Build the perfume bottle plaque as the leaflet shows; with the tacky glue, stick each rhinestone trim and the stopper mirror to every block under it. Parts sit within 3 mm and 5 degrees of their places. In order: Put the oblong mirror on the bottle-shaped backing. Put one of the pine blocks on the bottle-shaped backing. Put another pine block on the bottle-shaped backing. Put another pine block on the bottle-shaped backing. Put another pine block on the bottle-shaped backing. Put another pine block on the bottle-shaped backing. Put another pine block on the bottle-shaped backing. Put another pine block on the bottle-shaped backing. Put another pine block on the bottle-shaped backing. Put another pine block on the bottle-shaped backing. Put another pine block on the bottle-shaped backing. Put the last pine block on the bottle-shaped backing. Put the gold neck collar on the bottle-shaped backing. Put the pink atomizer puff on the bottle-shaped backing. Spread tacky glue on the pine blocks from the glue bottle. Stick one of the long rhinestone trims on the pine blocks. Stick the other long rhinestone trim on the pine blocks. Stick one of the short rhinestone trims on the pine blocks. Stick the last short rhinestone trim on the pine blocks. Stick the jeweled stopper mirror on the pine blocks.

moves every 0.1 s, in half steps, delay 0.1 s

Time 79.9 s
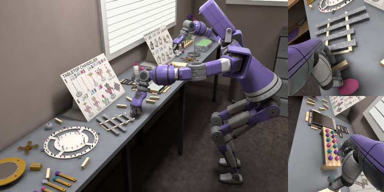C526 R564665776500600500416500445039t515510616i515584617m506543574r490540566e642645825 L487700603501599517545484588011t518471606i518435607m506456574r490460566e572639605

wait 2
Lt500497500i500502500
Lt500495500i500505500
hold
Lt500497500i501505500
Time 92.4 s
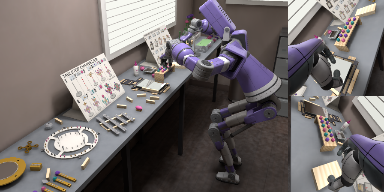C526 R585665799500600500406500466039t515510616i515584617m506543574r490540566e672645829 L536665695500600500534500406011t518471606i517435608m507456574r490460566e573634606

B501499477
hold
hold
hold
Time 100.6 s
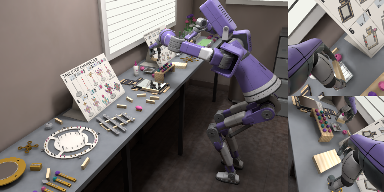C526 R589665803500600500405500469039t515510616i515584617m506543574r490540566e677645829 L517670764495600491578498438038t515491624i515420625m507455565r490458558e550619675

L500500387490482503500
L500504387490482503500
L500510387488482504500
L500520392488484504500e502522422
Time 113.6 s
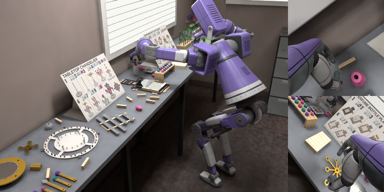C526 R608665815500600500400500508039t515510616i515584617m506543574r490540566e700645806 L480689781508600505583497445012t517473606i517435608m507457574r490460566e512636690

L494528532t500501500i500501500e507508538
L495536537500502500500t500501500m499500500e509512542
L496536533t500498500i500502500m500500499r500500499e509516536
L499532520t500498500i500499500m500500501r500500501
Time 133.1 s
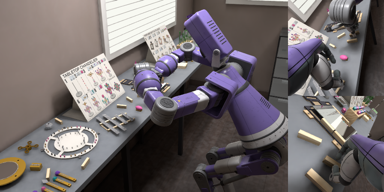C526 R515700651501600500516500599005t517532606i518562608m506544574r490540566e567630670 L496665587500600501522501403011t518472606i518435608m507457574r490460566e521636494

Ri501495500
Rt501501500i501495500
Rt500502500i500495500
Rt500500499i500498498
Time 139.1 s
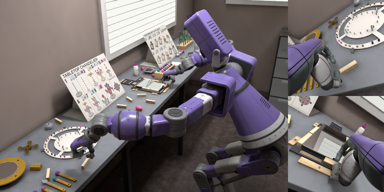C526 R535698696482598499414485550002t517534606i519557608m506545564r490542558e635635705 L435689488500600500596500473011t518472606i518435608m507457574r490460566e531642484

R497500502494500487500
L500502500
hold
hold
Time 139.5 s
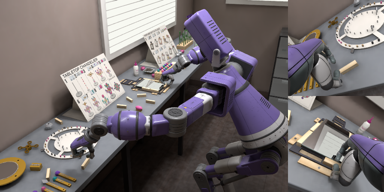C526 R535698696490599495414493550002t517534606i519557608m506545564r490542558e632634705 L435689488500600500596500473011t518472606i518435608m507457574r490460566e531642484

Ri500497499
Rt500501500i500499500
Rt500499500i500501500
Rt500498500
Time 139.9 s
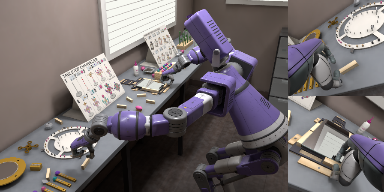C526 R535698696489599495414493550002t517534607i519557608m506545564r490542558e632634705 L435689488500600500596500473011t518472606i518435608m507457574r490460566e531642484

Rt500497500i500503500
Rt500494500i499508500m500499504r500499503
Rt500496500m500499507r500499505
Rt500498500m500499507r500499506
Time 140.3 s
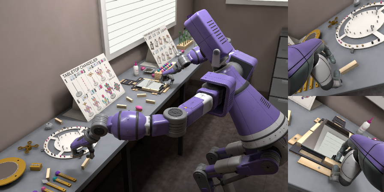C526 R535698696489599495414493550009t517529606i519562608m506544566r490541559e632634705 L435689488500600500596500473011t518472606i518435608m507457574r490460566e531642484

R502498499m500500505r500499505
R503486501m500500503
R507472503501498497500m500500502r500500502
R516464507506494487500
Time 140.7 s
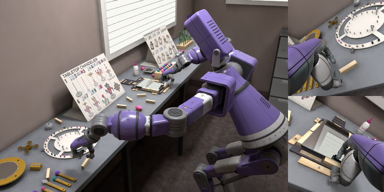C526 R536695696490599495413494549011t517528606i518565608m506544573r490540565e633633705 L435689488500600500596500473011t518472606i518435608m507457574r490460566e531642484

R527464509511490479500m500500501e508486497
R520476506508494486500e506494498
R509492504503498493500e503502501
Re498502501
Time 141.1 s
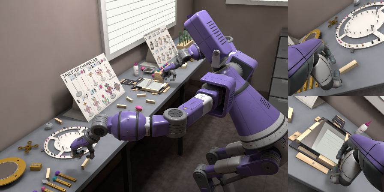C526 R540690698500600500411500545011t517528606i518566608m506544574r490541566e635631705 L435689488500600500596500473011t518472606i518435608m507457574r490460566e531643484

hold
hold
hold
hold
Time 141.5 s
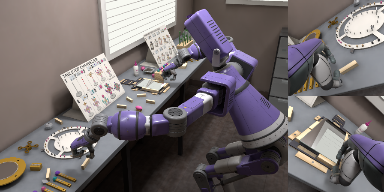C526 R540690698500600500411500545011t517528606i518566608m506544574r490541566e634631705 L435689488500600500596500473011t518472606i518435608m507457574r490460566e531642484

L497518514
L494536525
L494542525499498498500
L496536519
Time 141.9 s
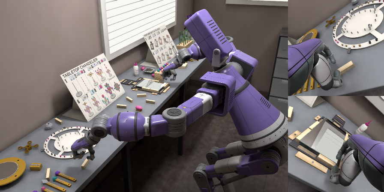C526 R540690698500600500411500545011t517528606i518566608m506544574r490541566e634631705 L434696493500600500597500474011t518472606i518435608m507457574r490460566e531643485

L497532511
L499526503
L500514500
hold
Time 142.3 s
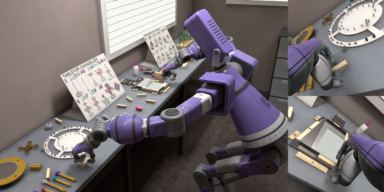C526 R540690698500600500411500545011t517528606i518566608m506544574r490541566e634631705 L434700494500600500597500474011t518472606i518435608m507457574r490460566e530644486

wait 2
Lt500495500i501505500
hold
Li500505500
Lt500498500i500505500
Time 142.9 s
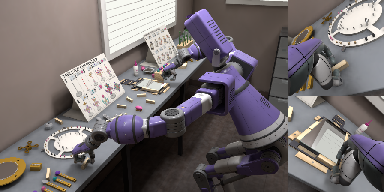C526 R540690698500600500411500545011t517528606i518566608m506544574r490541566e634631705 L434700494500600500597500474004t518467606i518440608m507457574r490460566e530644486

Li500505500
Lt500498500i501505500
Lt500501499i500501499
Lt500498499i500502498m500500499r500500499
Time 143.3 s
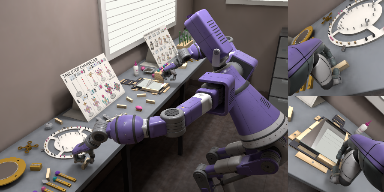C526 R540690698500600500411500545011t517528606i518566608m506544574r490541566e634631705 L434700494500600500597500474002t518467607i519443609m507457574r490460566e530644486

Lt500497498i500503497m500500497r500500497
Li501504498
Lt501496498m500500497r500500497
Lm500500497r500500497
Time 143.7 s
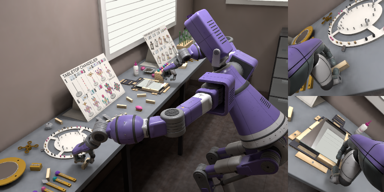C526 R540690698500600500411500545011t517528606i518566608m506544574r490541566e634631705 L434700494500600500597500474001t518466606i519443608m507456571r490460563e530644486

Lm500500497
Lm500500497r500500497
hold
R508484502500492500500 L500496500m500500497r500499498
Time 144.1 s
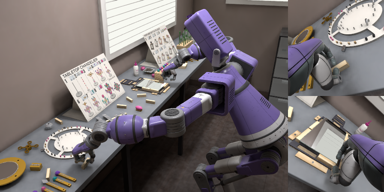C526 R540690698500600500411500545011t517528606i518566608m506544574r490541566e634631705 L434700494500600500597500474001t518466606i519443608m507456567r490460560e530644486

R522460505500476500500 L500486500
R544440510500462500500e562512494 L503468505
R561430514500452500500e575524491 L506450513t500497498m500499499r500499499
R576430519500446500500 L515438531501502502500
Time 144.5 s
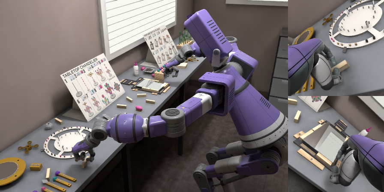C526 R547681699500600501403500526011t517528606i518566608m506544574r490541566e647634704 L434695494500600500597500474001t518466606i519443608m507456565r490459558e531643485

R584438521499444498500 L528438556502502503500
R583444519497448499500 L541452576500502504500
R574454517497456499500 L548476591499504503500
R552470512499470498500 L548496595501504502500
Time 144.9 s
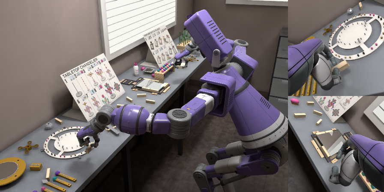C526 R564668703499600500401499487011t517528606i518566608m506544574r490541566e660637700 L441684508497600500596503473002t518466606i519443608m507455564r490458558e537642480

R524486504499484498500 L549502597
L551502596501502502500
L550500598502504503500
L550500598
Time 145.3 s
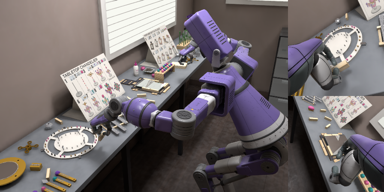C526 R569665704500600500403500477011t517528606i518566608m506544574r490541566e661638700 L452684529495600500596505471002t518466606i519443608m507455564r490458558e539642479

L550502598503502501500
L551502600502504503500
L549500597
L549500597501502502500
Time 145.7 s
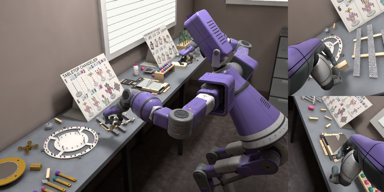C526 R569665704500600500403500477011t517528606i518566608m506544574r490541566e661638700 L464684553492600501595508469002t518466606i519443608m507455564r490458558e534642482

L550500598501502502500
Re500502500 L549500597501504502500e451496543
L549500597502504503500e446490553
L550498598e442492562
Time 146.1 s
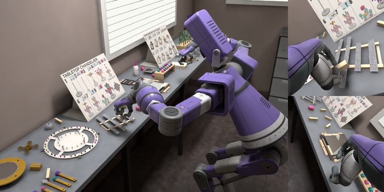C526 R569665704500600500403500477011t517528606i518566608m506544574r490541566e661638700 L473684572491600502594510467002t518466606i519443608m507455564r490458558e523642492

L551502596501502502500
L548500595501504502500
L550500598502504503500
L550500598500502504500
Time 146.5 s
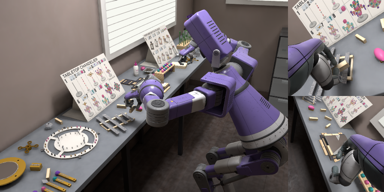C526 R569665704500600500403500477011t517528606i518566608m506544574r490541566e661638700 L484684593488599503593512466002t518466606i519443608m507455564r490458558e511642509

L550500598500502504500e455496609
L551502596501504502500e467492613
L551500596501504502500e475496615
L549500597500502504500e483500619
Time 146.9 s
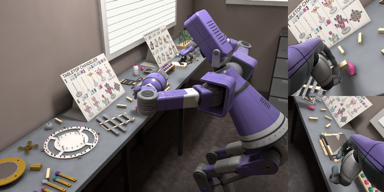C526 R569665704500600500403500477011t517528606i518566608m506544574r490541566e661638700 L496684617486599504592515464002t518466606i519443608m507455564r490458558e503641534

L549500597500502504500e494500622
R501500502 L549500597502504503500e504498616
L549500597502504503500e513500615
L550500598e522500614
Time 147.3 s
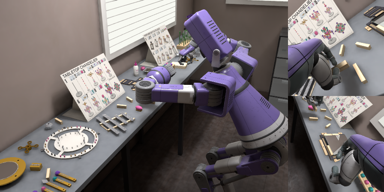C526 R569665704500600500403500477011t517528606i518566608m506544574r490541566e661638700 L506684636483598505591517462002t518466606i519443608m507455564r490458558e503641560

L551500596502502503500e529500607
L552500597502504503500e537500604
L549502597502504503500e543502598
L550502598502504503500e552500595
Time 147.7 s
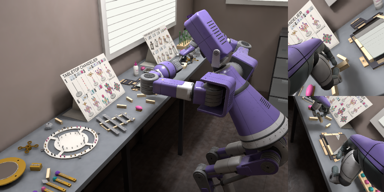C526 R569665704500600500403500477011t517528606i518566608m506544574r490541566e661639700 L517684657481598506590519461002t518466606i519443608m507455564r490458558e511641582

L550510594502502503500e557504587
L544522586502502503500
R500502500 L532540562502502503500
L519536538
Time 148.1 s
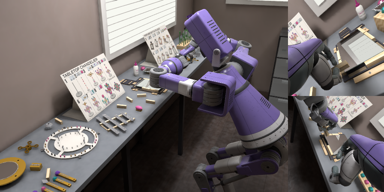C526 R569665704500600500403500477011t517528606i518566608m506544574r490541566e661638700 L527687677479598506589522460002t518466606i519443608m507455564r490458558e522643599

L507518515
hold
hold
hold
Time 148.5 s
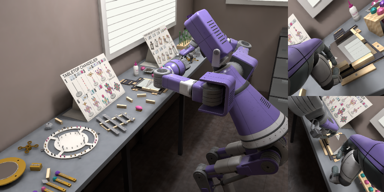C526 R569665704500600500403500477011t517528606i518566608m506544574r490541566e661638700 L528691680478597507589523459002t518466606i519443608m507455564r490458558e524645600

hold
hold
L499502498
hold
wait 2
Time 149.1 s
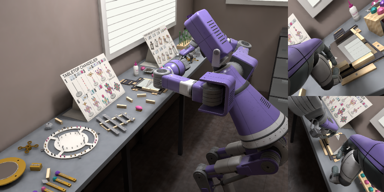C526 R569665704500600500403500477011t517528606i518566608m506544574r490541566e661638700 L528691680478597507589523459002t518466606i519443608m507455564r490458558e523645600

L498508501504504507500
L498516501507506512500
L500520500507504512500e498526497
L500518500505500508500e501534497
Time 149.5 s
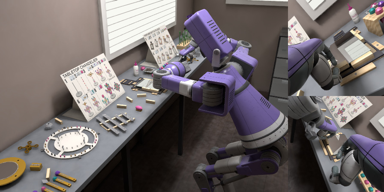C526 R569665704500600500403500477011t517528606i518566608m506544574r490541566e661638700 L528694680472595512586530458002t518466606i519443608m507455564r490458558e523648599

L498514501e502528499
L498510501501500502500e501520497
L498510501e501520497
L498508501e501518497
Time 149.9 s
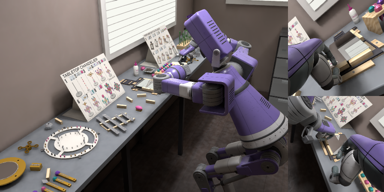C526 R569665704500600500403500477011t517528606i518566608m506544574r490541566e661638700 L527696680471595513585532458002t518466606i519443608m507455564r490458558e523653599

L498506501
L500504500
L503502501
L504500502
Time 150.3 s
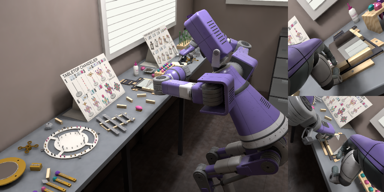C526 R569665704500600500403500477011t517528606i518566608m506544574r490541566e661638700 L527697681471595513585532459002t518466606i519443608m507455564r490458558e524655599

L501500502503500498500
L499502498507500496500
L499504498508500495500
L499502498506500494500
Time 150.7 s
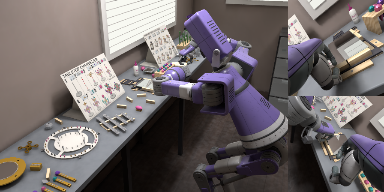C526 R569665704500600500403500477011t517528606i518566608m506544574r490541566e661638700 L527698681473595517586532460002t518466606i519443608m507455564r490458558e523656598

L499502498502500492500
L500502500500500488500
L498500501494500483500
L497500502490500480500e496488498
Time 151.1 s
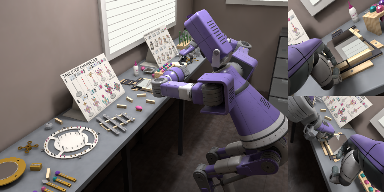C526 R569665704500600500403500477011t517528606i518566608m506544574r490541566e661638700 L527698681481597516588524460002t518466606i519443608m507455564r490458558e522656596

L495502503489502479500
L495500503490502480500
L498500501495500489500
L500500500
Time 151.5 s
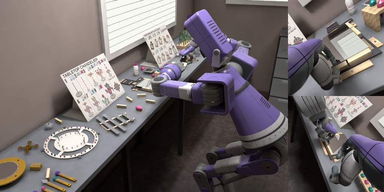C526 R569665704500600500403500477011t517528606i518566608m506544574r490541566e661638700 L527698681494599510590509458002t518466606i519443608m507455564r490458558e521655596

hold
hold
L499500498500500496500
L497500499498500494500
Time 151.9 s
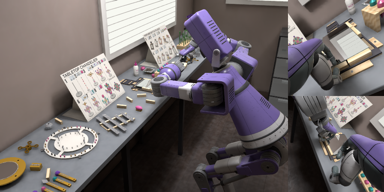C526 R569665704500600500403500477011t517528606i518566608m506544574r490541566e661638700 L527698681496599510590508458002t518466606i519443608m507455564r490458558e521655596

L497500499497500492500e496494498
L498500501499500491500e496494498
L498500501500500493500
L498500501500500493500e496488498
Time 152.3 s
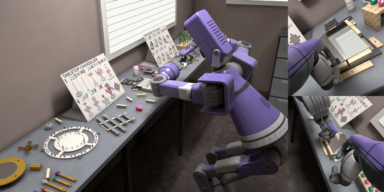C526 R569665704500600500403500477011t517528606i518566608m506544574r490541566e661638700 L527698681501600509591502458002t518466606i519443608m507455564r490458558e520654595

L497500499498500494500e495484496
Le497486499
L500500500499500498500
hold
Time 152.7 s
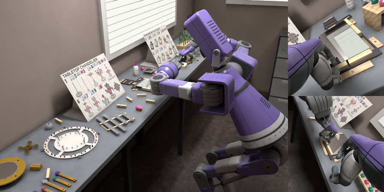C526 R569665704500600500403500477011t517528606i518566608m506544574r490541566e661638700 L527698681505600508591499458002t518466606i519443608m507455564r490458558e520652595

hold
Lt500498499i500502499
Lt499500500i500501500
Lt500501500i500499500
Lt500502500i500498500
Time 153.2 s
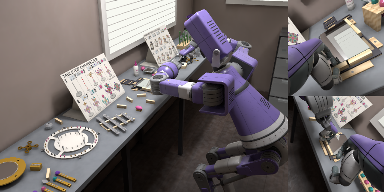C526 R569665704500600500403500477011t517528606i518566608m506544574r490541566e661638700 L527698681505600508591499458002t518466607i519443608m507455564r490458558e520652595

Lt501503500i500497500
Lt501504500i500496500
Lt500504500i499494500m500501504r500501503
Lt499502500m500500506r500501505
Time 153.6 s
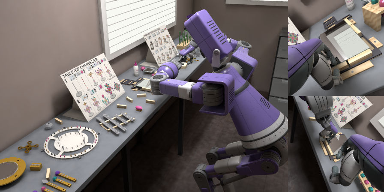C526 R569665704500600500403500477011t517528606i518566608m506544574r490541566e661638700 L527698681505600508591499458008t518470606i519439608m507455565r490458558e520652595

Lm500501507r500501506
Lm500500505r500501505
L499494498m500500504
L501480497r500500502
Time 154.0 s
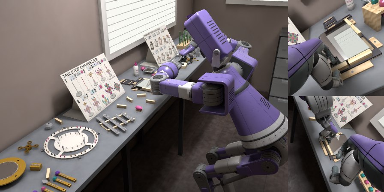C526 R569665704500600500403500477011t517528606i518566608m506544574r490541566e661638700 L527698681505600508591499458011t517472606i518435608m507456573r490460565e520652595

L504468488495502503500r500500501
L509462473486506509500
L509470473486508509500
L504486488
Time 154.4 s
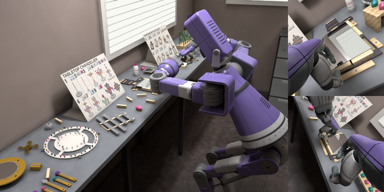C526 R569665704500600500403500477011t517528606i518566608m506544574r490541566e661638700 L528691676500600501589500455011t517471606i518435608m507456574r490460566e519647595

L501498497496500500500
L500500500
hold
R485504488500496500500 L496486490500506500500
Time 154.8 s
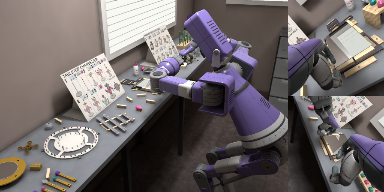C526 R569665704500600500403500477011t517528606i518566608m506544574r490541566e661638700 L528690676500600499589500455011t517471606i518435608m507456574r490460566e519646595

R463510467502486499500 L491460475500514500500e475474468
R441518447502476499500 L482444452502520499500e460466445
R425522434500470500500 L472442430500526500500e450472420
R420524430500468500500e421480517 L466456413500528500500e449486404
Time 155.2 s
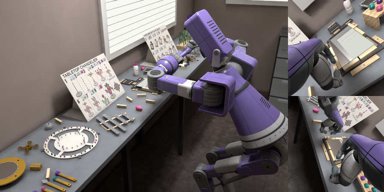C526 R559668696501600501406501465011t517528606i518566608m506544574r490541566e650636703 L525682668500600500583500444011t517471606i518435608m507456574r490460566e511641584

R418524426499466503500e411480516 L463468403499528498500e451494389
R418522426499466503500e405486507 L462478399499528498500e460500381
R418524426500466500500e398492503 L461482397499528498500e470502373
R416524427500466500500e393496494 L460486395499526498500e481502368
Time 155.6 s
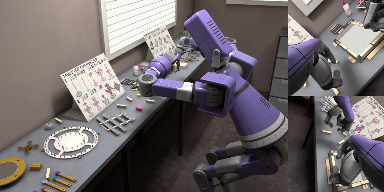C526 R539674678500600501420501440011t517528606i518566608m506544574r490541566e629632705 L517674645500600500568501427011t517471606i518435608m507456574r490460566e503640558

R415524426498466501500e391500488 L460484395499526498500
R419524428499466503500e390506479 L462484399499528498500
R418524426501466502500e389510470 L461484397498528501500
R419526428501468502500e391516462 L462484399498526501500
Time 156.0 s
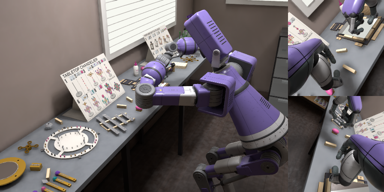C526 R523678664500600500436500423011t517528606i518566608m506544574r490541566e605633701 L509671625500600500554501416011t517471606i518435608m507456574r490460566e503641530

R419532428500466500500e391520450 L462484399499526498500
R426538435500468500500e399522445 L461482397499528498500
R441540447501474502500 L460482400499526498500
R462534465499482503500 L465486406499524498500
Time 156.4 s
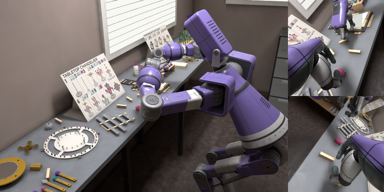C526 R507686649501600500457501410011t517528606i518566608m506544574r490541566e583638689 L501667603499600500535500407011t517471606i518435608m507456574r490460566e512642506

R483516485499492503500 L469486420500522500500
L479490445500516500500
R501500502500500500500 L490496473
hold
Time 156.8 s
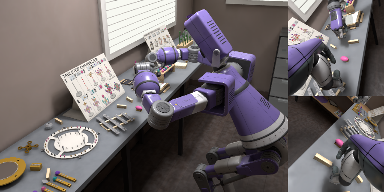C526 R503689646499600500462500407011t517528606i518566608m506544574r490541566e581640687 L496665588500600501522501403011t517471606i518435608m507456574r490460566e519642497

hold
hold
R508516483
R516532469
